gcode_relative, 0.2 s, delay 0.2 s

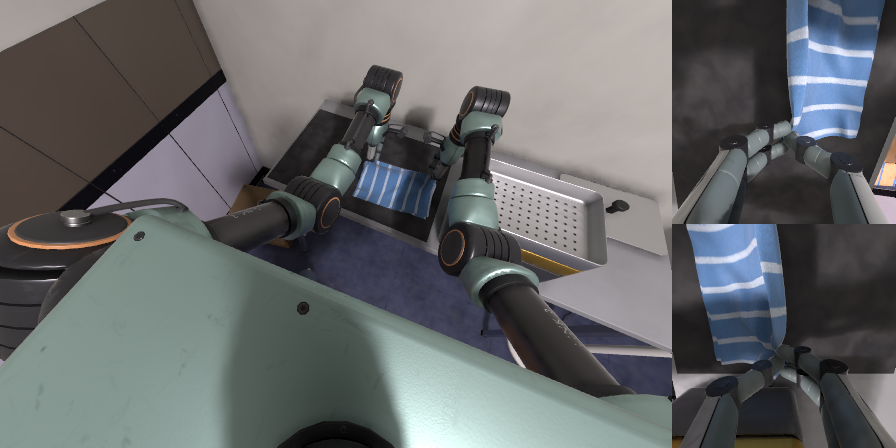R 641 -87 882, 3 7 -100, 100 1 3, 0, tips 0 -8 144, 12 1 146, -12 3 146. L 640 107 882, 7 -4 -100, -100 -1 -7, 0, tips 0 8 144, 12 -1 145, -12 -2 145. Base. Camera 114 24 1426, 42 17 -89, 37 -93 0

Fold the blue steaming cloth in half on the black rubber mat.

T1 G91 G1 X26.5 Y-2.4 Z29.5 A-1.2 B-5.2 C0.1 S0.0
T2 G91 G1 X27.6 Y-2.7 Z29.7 A0.8 B-4.2 C-0.1 S0.0
